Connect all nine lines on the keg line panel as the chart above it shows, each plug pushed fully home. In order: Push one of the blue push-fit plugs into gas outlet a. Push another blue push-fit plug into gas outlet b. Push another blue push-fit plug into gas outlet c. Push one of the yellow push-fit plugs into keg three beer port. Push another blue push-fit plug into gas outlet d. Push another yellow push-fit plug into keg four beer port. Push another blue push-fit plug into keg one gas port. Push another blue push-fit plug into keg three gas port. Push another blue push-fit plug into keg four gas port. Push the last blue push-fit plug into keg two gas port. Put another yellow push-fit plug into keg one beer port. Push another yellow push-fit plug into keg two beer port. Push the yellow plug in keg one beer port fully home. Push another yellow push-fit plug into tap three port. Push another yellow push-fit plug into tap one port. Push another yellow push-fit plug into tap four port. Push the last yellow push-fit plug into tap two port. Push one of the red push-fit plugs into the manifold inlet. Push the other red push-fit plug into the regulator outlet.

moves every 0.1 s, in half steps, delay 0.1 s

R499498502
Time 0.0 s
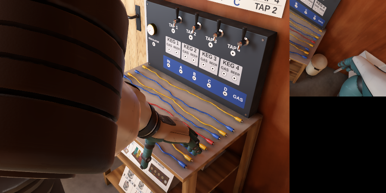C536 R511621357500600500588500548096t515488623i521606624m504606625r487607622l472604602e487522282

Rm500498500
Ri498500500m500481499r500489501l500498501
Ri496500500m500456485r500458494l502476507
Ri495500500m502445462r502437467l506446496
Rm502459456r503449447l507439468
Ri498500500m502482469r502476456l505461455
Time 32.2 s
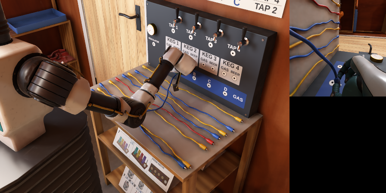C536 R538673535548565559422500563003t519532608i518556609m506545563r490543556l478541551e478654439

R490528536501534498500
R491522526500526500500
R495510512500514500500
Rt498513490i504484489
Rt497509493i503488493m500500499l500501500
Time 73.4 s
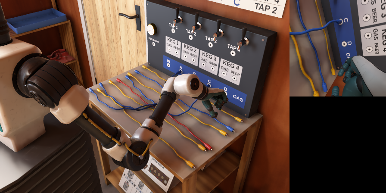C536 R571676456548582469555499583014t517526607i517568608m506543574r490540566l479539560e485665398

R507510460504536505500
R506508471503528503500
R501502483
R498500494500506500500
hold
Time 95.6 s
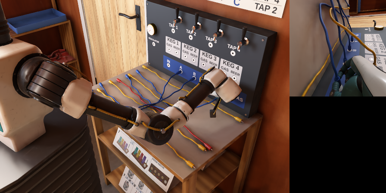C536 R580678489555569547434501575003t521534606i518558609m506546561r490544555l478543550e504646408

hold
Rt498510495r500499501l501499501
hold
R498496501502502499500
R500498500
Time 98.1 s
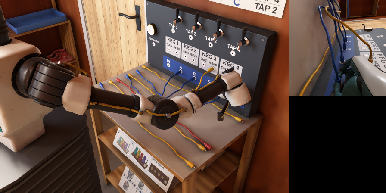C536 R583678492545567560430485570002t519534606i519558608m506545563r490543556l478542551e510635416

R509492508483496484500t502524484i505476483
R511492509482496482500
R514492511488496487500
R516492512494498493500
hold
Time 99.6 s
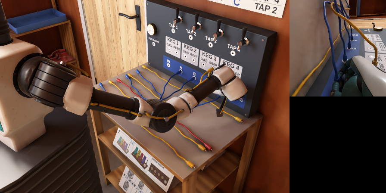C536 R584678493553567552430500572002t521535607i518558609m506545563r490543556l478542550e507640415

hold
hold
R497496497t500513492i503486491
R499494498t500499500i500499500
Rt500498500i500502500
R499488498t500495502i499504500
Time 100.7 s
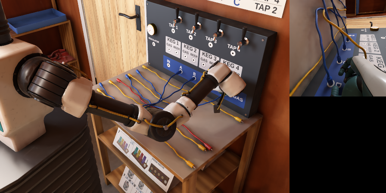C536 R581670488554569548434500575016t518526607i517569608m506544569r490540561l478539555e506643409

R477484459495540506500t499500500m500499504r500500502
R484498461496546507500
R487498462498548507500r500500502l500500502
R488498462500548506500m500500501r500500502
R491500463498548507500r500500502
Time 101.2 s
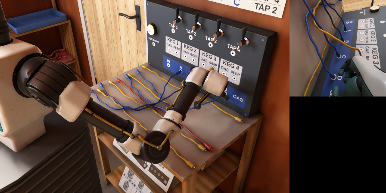C536 R577668476564573522468500595014t517526607i517568607m506543574r490540564l479538559e499653393

R494502466498548507500r500500502
R497504470498548507500
R503506474500548506500
R508508477500550506500
R511510480500548506500
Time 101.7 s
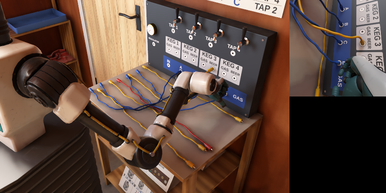C536 R577670469563577498504500600014t517526607i517568607m506543574r490540566l479538559e494658393

R514512483500548508500
R519514488502548508500
R524516491502550506500
R527518492502548506500
R529518493504548505500
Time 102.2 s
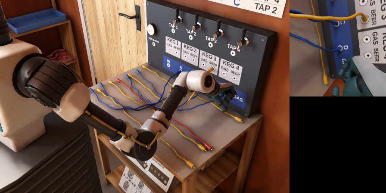C536 R582675464551582472548500588014t517526607i517568607m506543574r490540566l479538559e491659407

R529518493504546505500
R525516494503544503500
R521512494503536503500
R513508496502526501500
R508502498502514501500
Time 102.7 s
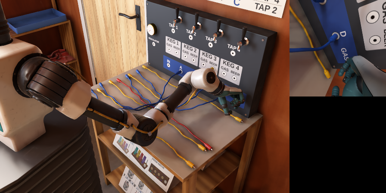C536 R588679462536585461573500568014t517526607i517568607m506543574r490540566l479538559e492656417

R500498500500506500500
hold
hold
hold
R499498498502494501500t498488502i498512502
R499498496503488503500t498484510i498520515
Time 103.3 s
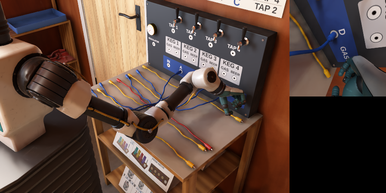C536 R589680462535585460576500565015t517526607i517568608m506543574r490540566l479538559e492655419

R498498494503486503500t498477516i498530517
R498496494503486503500t502477514
R498498494505484503500t501484507
R498496494505484503500t500493502
R498498494503484503500t498498500
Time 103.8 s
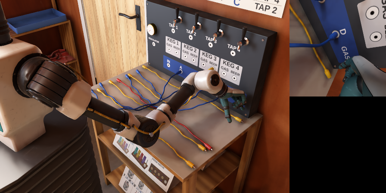C536 R589680461537587467567500574062t517495624i515600625m506543574r490540566l479538559e494656413

R499496496504486505500
R499496496504486505500
R498496494503486503500t500499500
R498498494503484503500
R498496494503484503500
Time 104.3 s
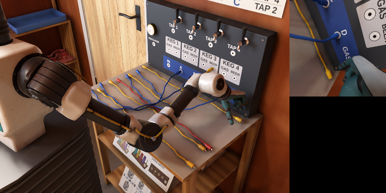C536 R589681460538589473557500582063t515493624i515600625m506543574r490540566l479538559e496655407

R499496496504484505500
R499496496504486505500
R499498496504486505500
R498498494503486503500
R498498494503484503500
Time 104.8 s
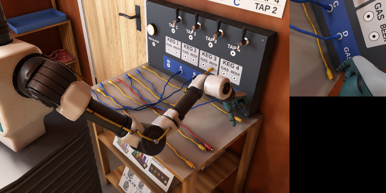C536 R590681460537591481546500589063t515493624i515600625m506543574r490540566l479538559e499653403

R498496494503486503500
R498496494502486506500
R499496496502486506500
R499496496
hold
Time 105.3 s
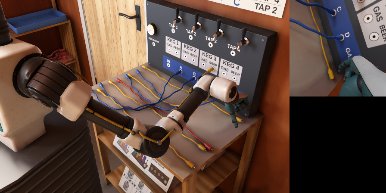C536 R590681459535592486536500593063t515493624i515600625m506543574r490540566l479538559e501651400

hold
hold
R497510503
R495524504
R495532506
R495528504
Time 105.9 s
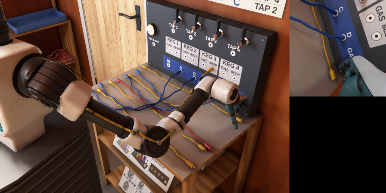C536 R590685459535593487535500594063t515493624i515600625m506543574r490540566l479538559e500652400

R494522500
R488516493
R479506485
R470500478
R467496472
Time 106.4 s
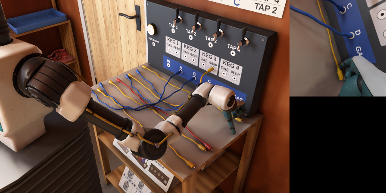C536 R587690458535593487535500594063t515493624i515600625m506543574r490540566l479538559e498655396

R467496474500498500500
R473488479
R478482484
R489468493
R498464499
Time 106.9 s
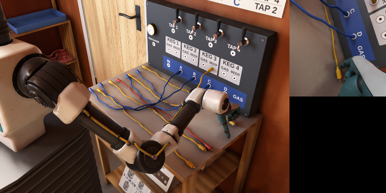C536 R581688453536593487534500594063t515493624i515600625m506543574r490540566l479538559e497655386

R501470504
hold
hold
hold
R498494499499508498500t500510500i500489498
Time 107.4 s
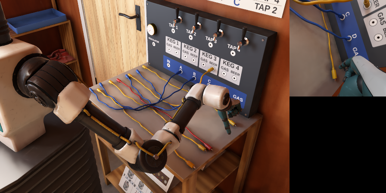C536 R581684453535593487534500594063t515493624i515600625m506543574r490540566l479538559e498654386

R498490499499518496500t500512497i500487495
R496488501496530493500t500511496i500488492
R496486501495540491500t500508490i501488484
R496486501495544491500t501511484i502489487
R501484502493546492500t501511487i502490492
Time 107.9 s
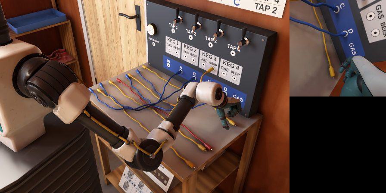C536 R581682453535591478554500584037t515509618i515579612m506543574r490540566l479538559e495657391

R504486507491548492500t501511491i501490498
R507488515491548492500t500510497i500495500
R511492524491546492500t500504499i500495500
R517492530491542492500
R518494532492536494500t501500500
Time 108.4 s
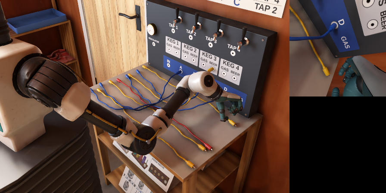C536 R584680456527587458584500554018t517523606i517568608m506543574r490540566l479538559e491658415

R514494527493526496500t500501500
R507496517495514497500t500503500
Rt500501499i501498499
Rt500503499i501496498m500500498r500500499l500501499
Rt500501500i500499500m500501500r500500501l500501500
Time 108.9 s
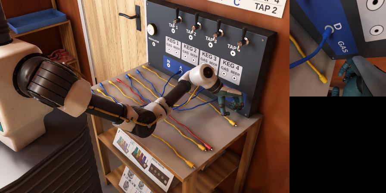C536 R586680460523585452590500544014t517525606i518566607m506543574r490540566l479539559e491653424

Rt500501501i499502501
R498502501495500497500m500500501r500500501
R499512502486498494500
R501522502476496489500
R501530502470496484500
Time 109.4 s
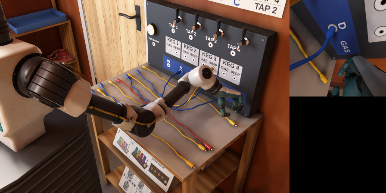C536 R586682460526581447590500544014t517526607i517568608m506544574r490540566l478539559e490653425

R502536501468496483500
R503538503468496483500
R501538502475496487500
R498534501488496493500
R496526499
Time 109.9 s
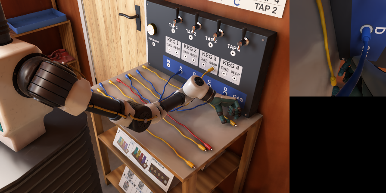C536 R588691460537562431588500547014t517526607i517568608m506543574r490540566l478539559e487653431

hold
hold
Rt501500500
hold
Rt502505500i501495500
